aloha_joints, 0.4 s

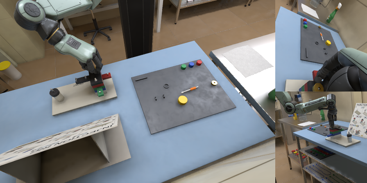R joints 19 23 79 38 -109 -96, 572 -49 135, 0 1 -100, 6 100 1, 18, tips 19 36 149, 31 74 151, 8 72 150, -14 49 80. Torso joints 839. Base. Camera 936 246 600, -51 -14 -85, -20 98 -4
[0.335, 0.393, 1.379, 0.665, -1.895, -1.669, 0.16, 0.019, 0.036, 0.149, 0.031, 0.074, 0.151, 0.008, 0.072, 0.150, -0.014, 0.049, 0.080, 0.839, 0.000, 0.000, 0.000]

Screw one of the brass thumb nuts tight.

[0.345, 0.348, 1.450, 0.668, -1.837, -1.549, 0.00, 0.020, 0.051, 0.145, 0.030, 0.064, 0.148, 0.008, 0.068, 0.148, -0.014, 0.049, 0.074, 0.839, 0.000, 0.000, 0.000]
